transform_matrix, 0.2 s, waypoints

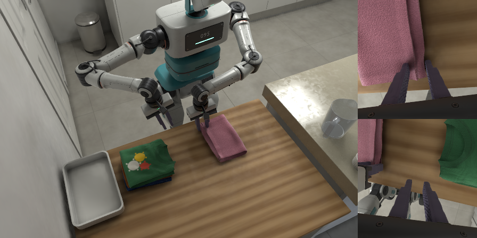R 356 -311 936, 6 24 -97, -9 -97 -24, 24. L 373 -131 826, -1 11 -99, -10 -99 -11, 34. Base. Camera 1084 -624 1952, -56 28 -78, 48 88 -2
right matrix: 0.994 -0.094 0.062 0.356 -0.106 -0.966 0.237 -0.311 0.038 -0.242 -0.969 0.936; gripper: 0.024
left matrix: 0.995 -0.098 -0.007 0.373 -0.096 -0.989 0.114 -0.131 -0.018 -0.113 -0.993 0.826; gripper: 0.034
base: 0.000 0.000 0.000

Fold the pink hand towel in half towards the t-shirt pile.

right matrix: 0.994 -0.095 0.062 0.356 -0.107 -0.966 0.236 -0.311 0.038 -0.241 -0.970 0.936
left matrix: 0.995 -0.097 -0.008 0.375 -0.096 -0.989 0.114 -0.127 -0.019 -0.113 -0.993 0.826; gripper: 0.024
